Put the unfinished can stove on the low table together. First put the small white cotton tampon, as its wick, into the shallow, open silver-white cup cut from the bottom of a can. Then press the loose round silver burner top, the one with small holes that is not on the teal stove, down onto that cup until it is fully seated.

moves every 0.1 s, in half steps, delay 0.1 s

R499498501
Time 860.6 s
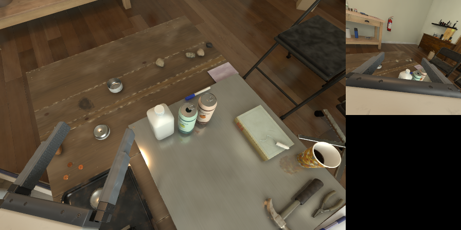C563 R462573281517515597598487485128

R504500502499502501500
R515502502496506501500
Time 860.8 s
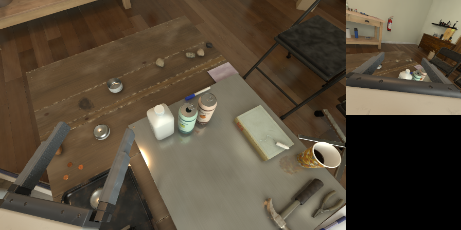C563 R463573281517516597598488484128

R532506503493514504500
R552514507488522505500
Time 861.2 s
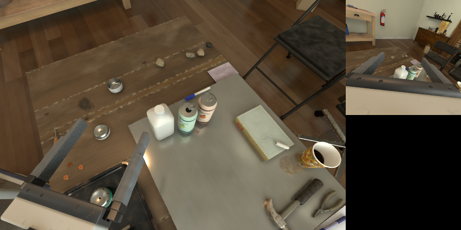C563 R473577282530524592595490471128

R573522506485534511500
R575526505485532511500
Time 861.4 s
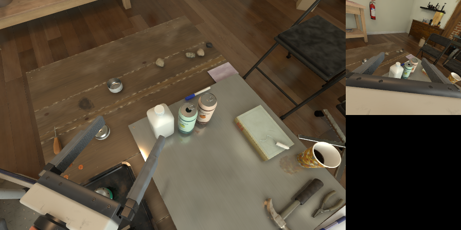C563 R481579283540530587592492461128

R576528506485532511500
R576528506485534511460
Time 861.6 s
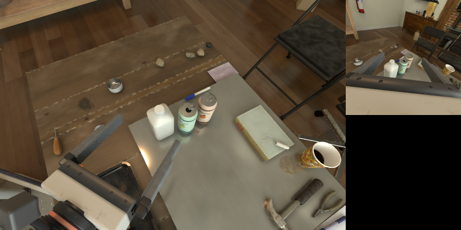C563 R490583284548536580587494451128

R575528505488534511460
R578530505490534512460
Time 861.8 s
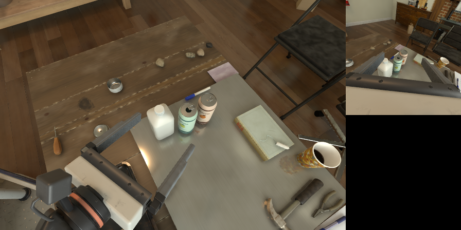C563 R498586284556542572580495441128

R579532506490534512500
R579532506490534512460
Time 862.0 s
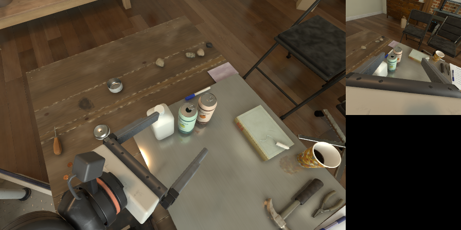C563 R507590285562547563573496431095

R580534505490532512460
R583534505492532512460
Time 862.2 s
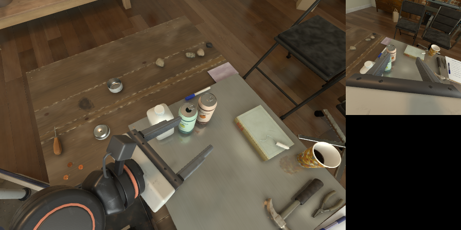C563 R515595286566553553564497423088

R586536505494534514460
R589536505494534514460
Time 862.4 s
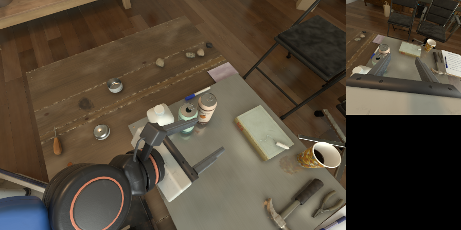C563 R525599286569557543554498416052

R590540507494534514500
R592542506495532515500
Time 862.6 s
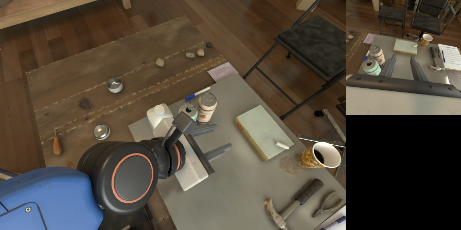C563 R535604287571562533543499410048

R593544507497532514500
R592544508498532513500
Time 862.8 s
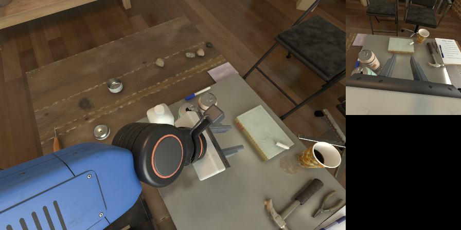C563 R545609288570567524532500405043

R590546510498530513500
R590546507498530513500
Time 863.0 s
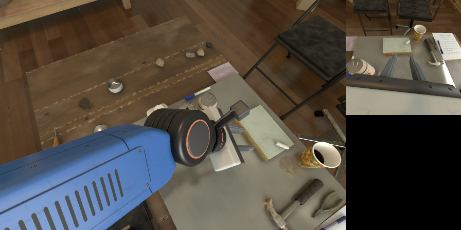C563 R555615289568571516521501402043

R590548507498530513500
R590548510498528513500
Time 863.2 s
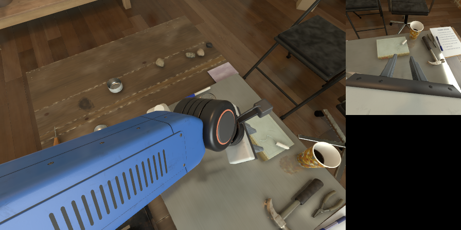C563 R565621290566575508510501401043

R590548510498528513500
R589546508499528511500
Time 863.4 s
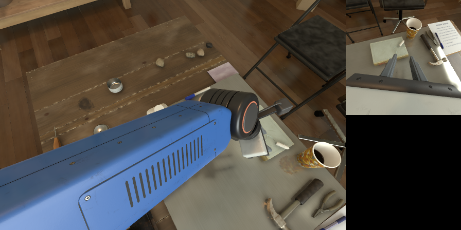C563 R575627291562579500500501400043

R589548508498530510500
R589548511500530508500
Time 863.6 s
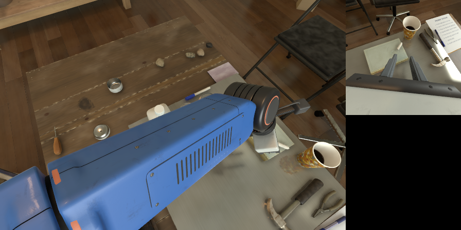C563 R584632291558581493488500401043

R580544511500526506500
R572534508501522504500
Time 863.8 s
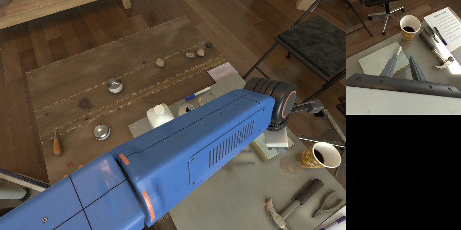C563 R593638293554583487478499402043

R554524505501518501500
R535516503501512499500
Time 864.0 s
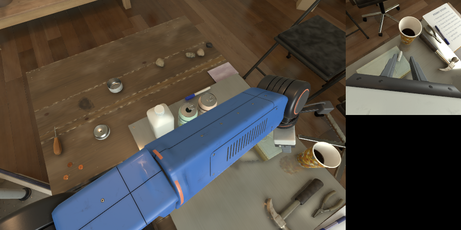C563 R600642293551584484471499404043

R517502504501506499500
hold
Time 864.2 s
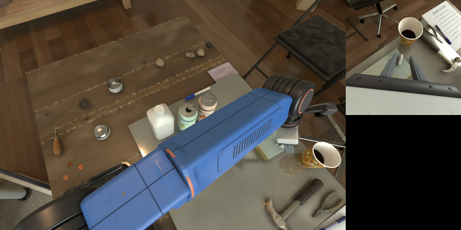C563 R602643294551584483469500405043

hold
R497494500
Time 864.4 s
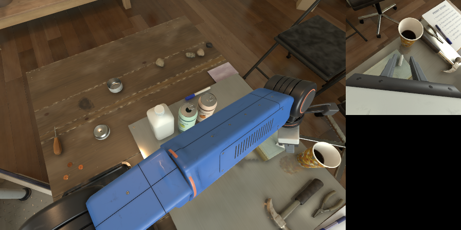C563 R602643294551584483469500405043

hold
hold
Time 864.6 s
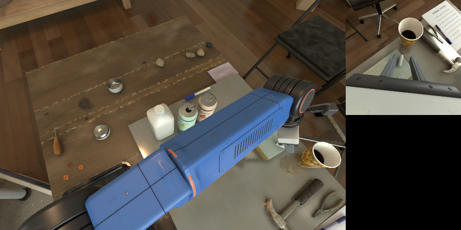C563 R602643294551584483469500405043

R497490500
R496490498
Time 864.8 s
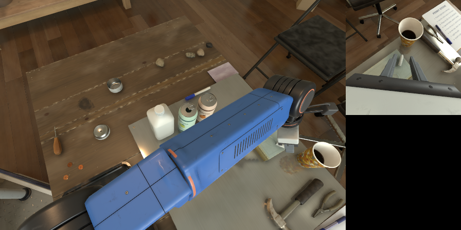C563 R602643294551584483469500405043

hold
R499494499
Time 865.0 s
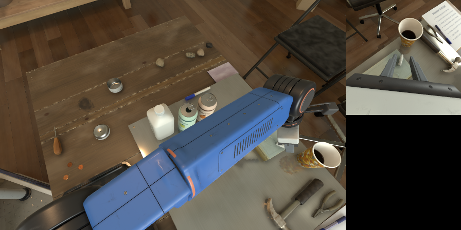C563 R602642294551584483469500405043

hold
hold
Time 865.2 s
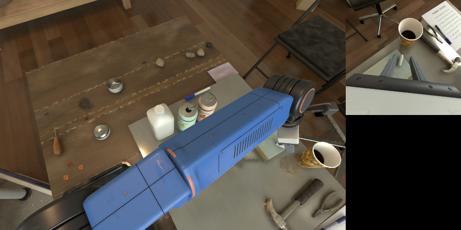C563 R602642294551584483469500405043

R500500500
R504506502
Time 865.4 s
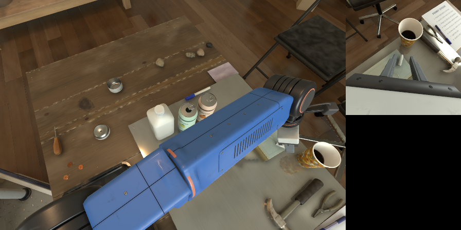C563 R602642294551584483469500405043

R507516505
R510524505
